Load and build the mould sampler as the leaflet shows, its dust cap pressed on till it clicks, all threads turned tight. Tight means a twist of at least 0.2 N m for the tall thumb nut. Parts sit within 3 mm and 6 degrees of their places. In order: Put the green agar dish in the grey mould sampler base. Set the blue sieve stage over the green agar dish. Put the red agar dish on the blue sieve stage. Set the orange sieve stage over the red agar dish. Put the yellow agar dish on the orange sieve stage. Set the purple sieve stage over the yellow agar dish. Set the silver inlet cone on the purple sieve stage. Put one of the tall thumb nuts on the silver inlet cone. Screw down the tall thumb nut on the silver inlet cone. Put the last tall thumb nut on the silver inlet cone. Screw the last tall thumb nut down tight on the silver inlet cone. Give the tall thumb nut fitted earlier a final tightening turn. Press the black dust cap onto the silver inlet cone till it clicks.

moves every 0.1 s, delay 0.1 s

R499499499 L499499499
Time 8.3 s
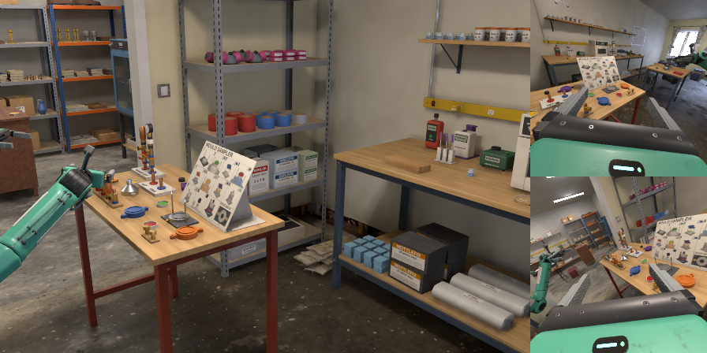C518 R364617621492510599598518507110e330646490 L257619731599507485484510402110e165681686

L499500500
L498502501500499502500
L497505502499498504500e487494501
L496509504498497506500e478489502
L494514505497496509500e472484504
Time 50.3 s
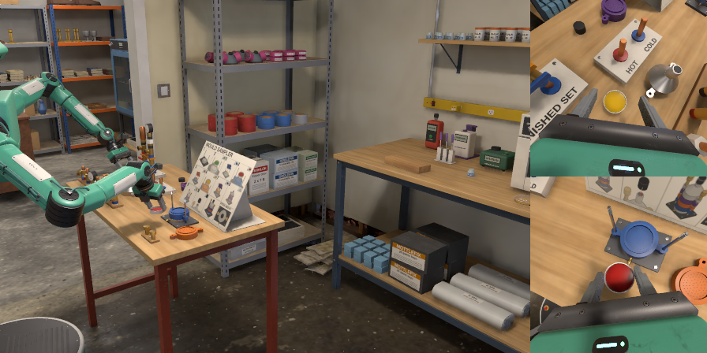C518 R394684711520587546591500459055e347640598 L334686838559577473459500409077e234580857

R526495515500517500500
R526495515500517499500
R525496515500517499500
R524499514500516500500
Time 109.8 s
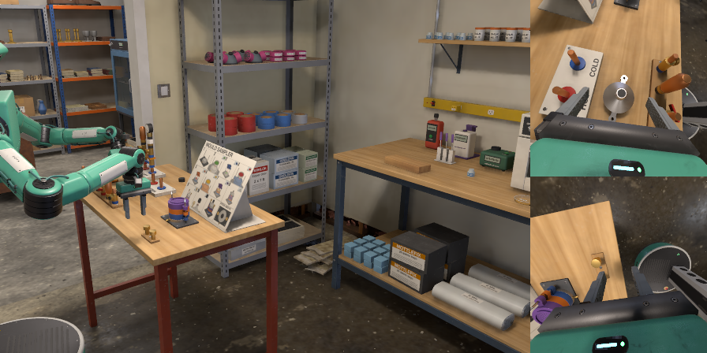C518 R383673662499600500419500442048e340625579 L339679807540577449421500439107e225643848

L503527488500500500497
L503530489
L502528491
L500524494
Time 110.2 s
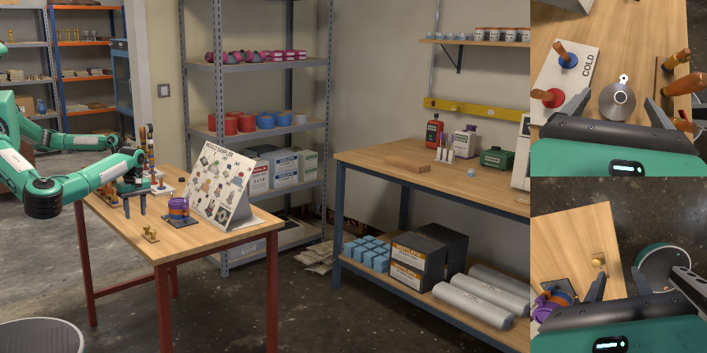C518 R383673662499600500419500442048e340625579 L341690803539577449421500439100e227648845

L500520498
L499513500
L499507500
L499503500
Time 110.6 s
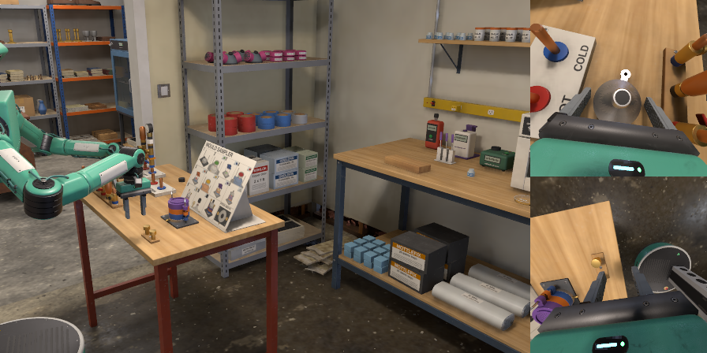C518 R383673662499600500419500442048e340625579 L341699801539577449421500439100e227651843

hold
hold
L499498500500501500475
hold
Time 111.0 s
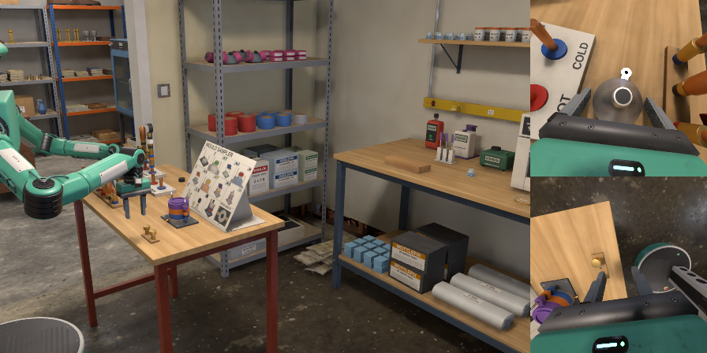C518 R383673662499600500419500442048e340625579 L341700801539577449421500439100e227651842

hold
hold
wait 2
L500496498500499500490
L501492496
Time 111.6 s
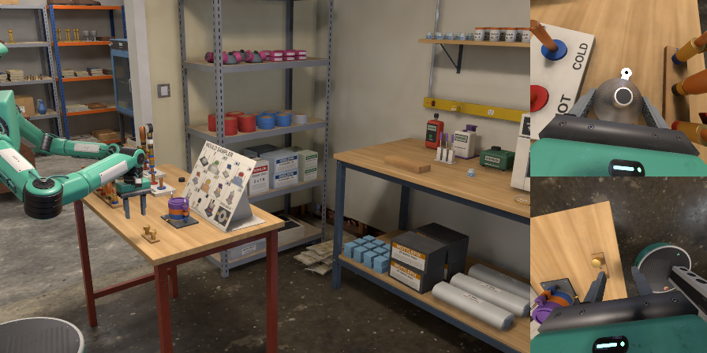C518 R383673662499600500419500442048e340625579 L341700801539577449421500439083e227651842

L506487490
L512483482
L520481471
L525480464500499499500
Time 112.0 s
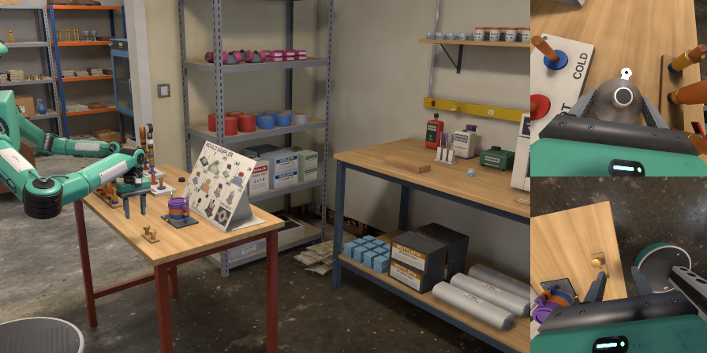C518 R383673662500600500419500442048e340625579 L345694796539577449421500439083e233652841

L528481460500498499500
L528482458
L528482458500499500500
L528481459500498500500
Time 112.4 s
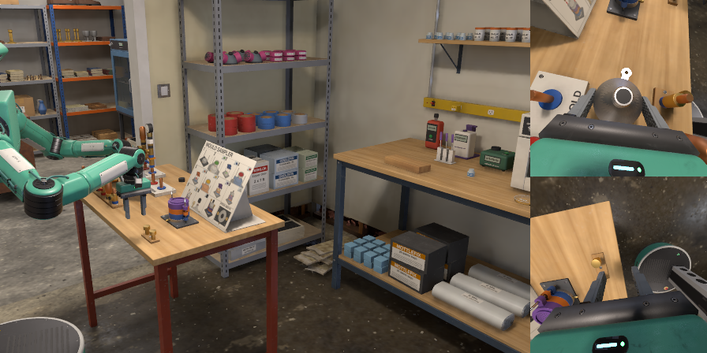C518 R384673662499600500419500442048e340625579 L355688781540577450422500437083e245655837

L528481459
L528482458
L528481457500498499500e542504472
L529481457
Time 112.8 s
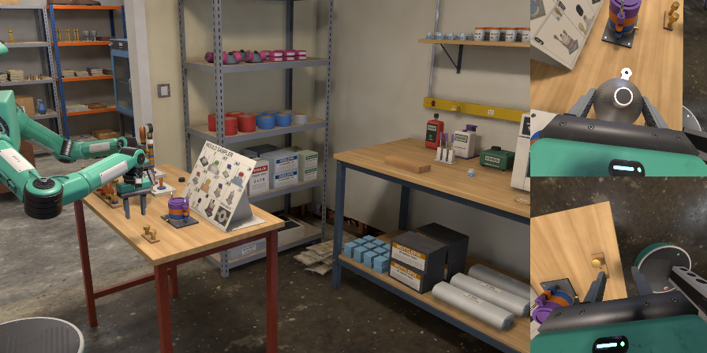C518 R384673662499600500419500442048e340625579 L369680761541577451423500436083e266657826

L529481458500498500500
L528481458
L527481459500499499500
L527482460500498499500
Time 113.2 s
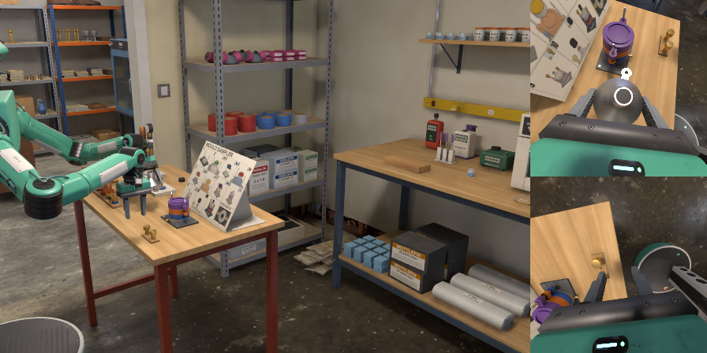C518 R384673662499600500419500442048e340625579 L382672743542577452425500434083e283655813

L528481459
L527482459
L525485462500499499500
L522490467500498499500
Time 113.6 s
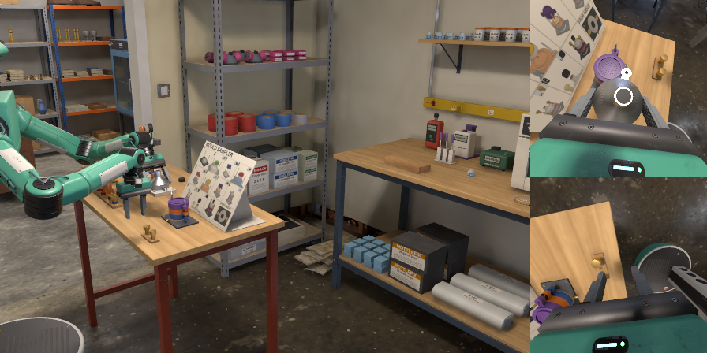C518 R384673662499600500419500442048e340625579 L393666727543577453426500433083e294651803

L517498475
L511506484500499500500e508501479
L504510493
L500509498
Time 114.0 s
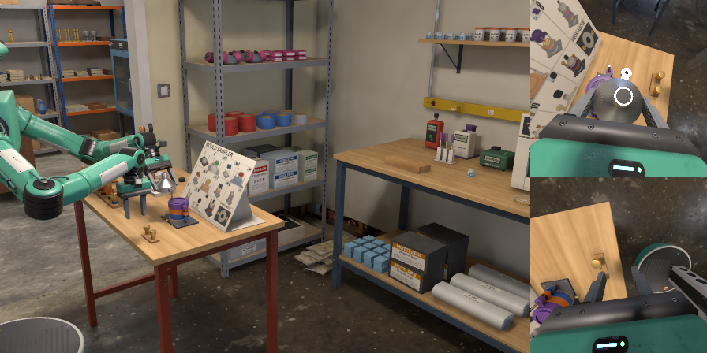C518 R384673662499600501419500442048e340625579 L401666715544577454427500431083e302649791

L499505501
L498501501
hold
hold
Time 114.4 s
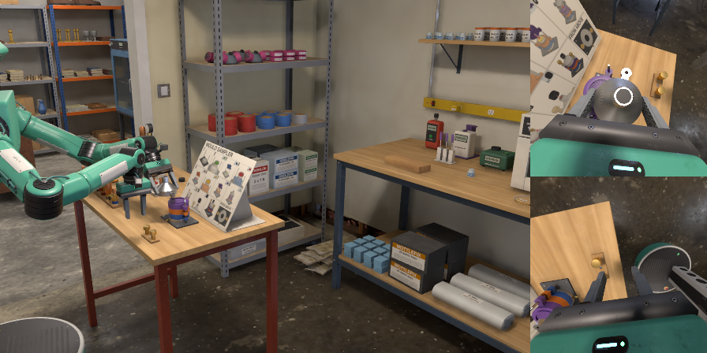C518 R384673662499600501419500442048e340625579 L401668715544577454427500431083e301649791

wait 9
L498498501
L498498502
hold
hold
hold
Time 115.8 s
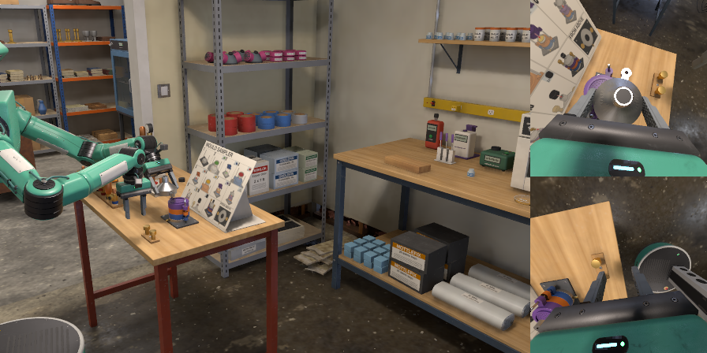C518 R384673662499600501419500442048e340625579 L401668715544577454427500431083e301649791

L501499501
L505499502
L512499503499499500500
L517500504
L519501504
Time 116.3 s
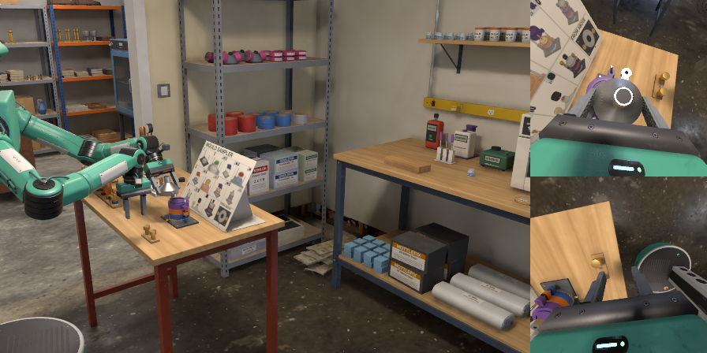C518 R384673662499600501419500442048e340625579 L404669716544577454428500431083e302648790

L517503505
L511505504
L505507502
L501508501
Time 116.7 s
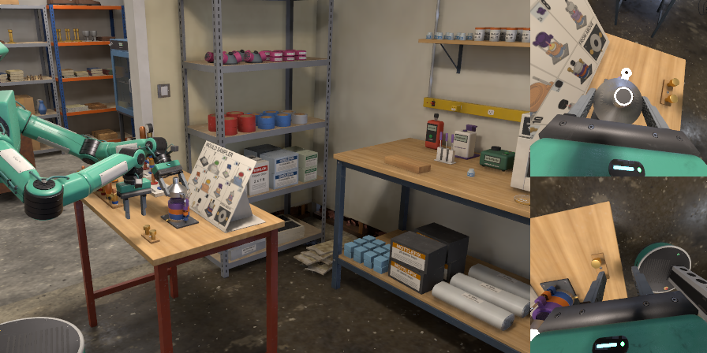C518 R384673662499600501419500442048e340625579 L412671717544577453428499431083e306645786

L499508501
L500507502
L500505503
L497503502
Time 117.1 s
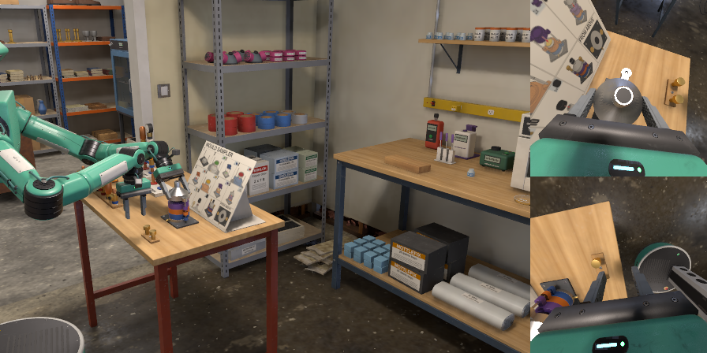C518 R384673662499600501419500442048e340625579 L413674718544577453428500431083e305646785

L494501501
L496501499500500500500
L499501498
L499501500
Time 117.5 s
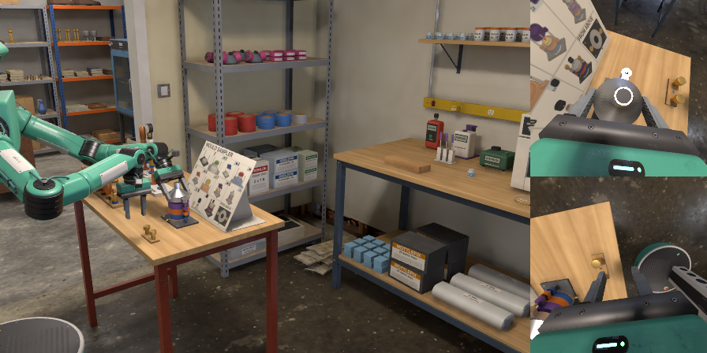C518 R384673662499600501419500442048e340625579 L412675717545576453428500431083e305647785

L499502503
L499504503
L498505501
L498503500
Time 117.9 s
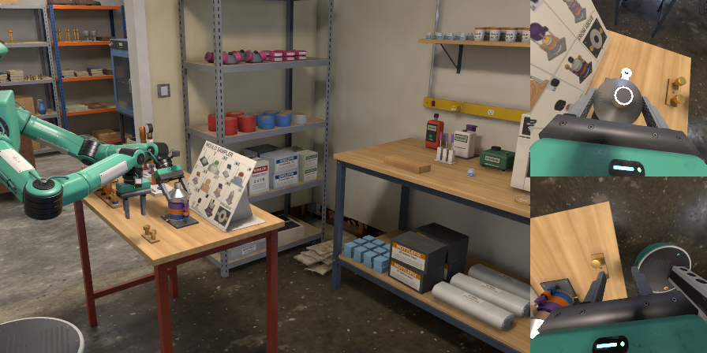C518 R384673662499600501419500442048e340625579 L413676717544576453428500431083e305647785

hold
hold
hold
hold
hold
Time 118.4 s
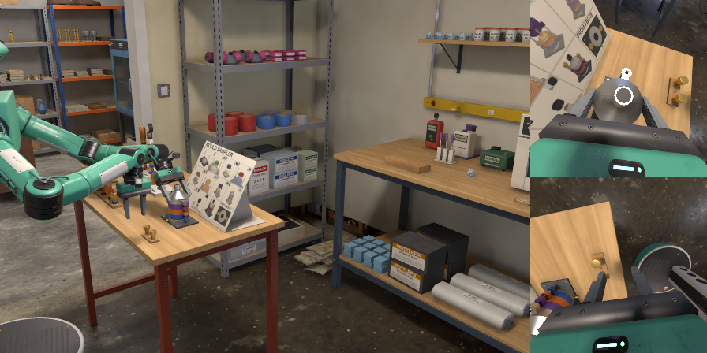C518 R384673662499600501419500442048e340625579 L412677717544576453428499431083e305647785

hold
L498499501
hold
L498500501
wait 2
L498500501500500500510
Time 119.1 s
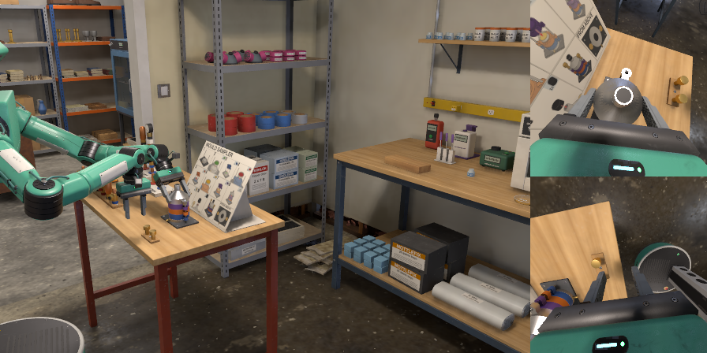C518 R384673662499600501419500442048e340625579 L412678717545576453428500431083e305648785

hold
hold
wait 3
R502501503 L499494500
R505504506 L498487501500499500500
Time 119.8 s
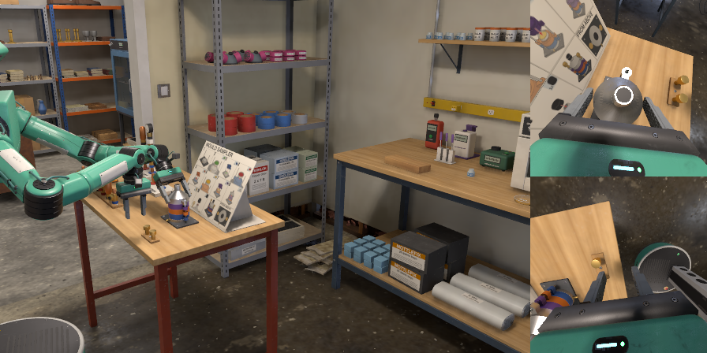C518 R384673662499600501419500442048e341626580 L412678718545576453428500431093e305648785

R511509510 L496477505500496500500
R517513513500500499500 L493470510501493500500
R520515516 L490467518501489501500e498495514
R520515515 L488469525500485501497
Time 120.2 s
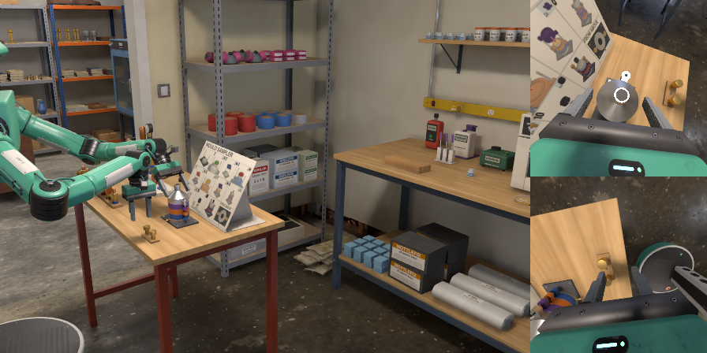C518 R389677665500600501419500442048e343628584 L411670719547577456432500427093e305646788

R514512512 L489481535500483501500
R508507508 L491494542501482501497
R503502504 L493504548501482501500
L494509550501482501496
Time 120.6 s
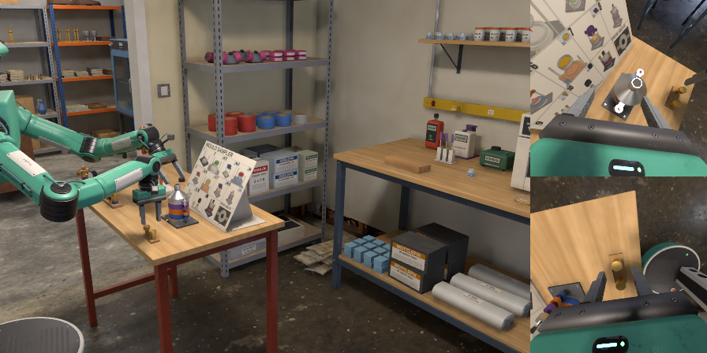C518 R395682671500600500419500442048e346632591 L407662733555578469451499413087e301646797

L495511553501482501500
L495511553501482501496e485508514
L494511553501482501500
L494512553500481502495
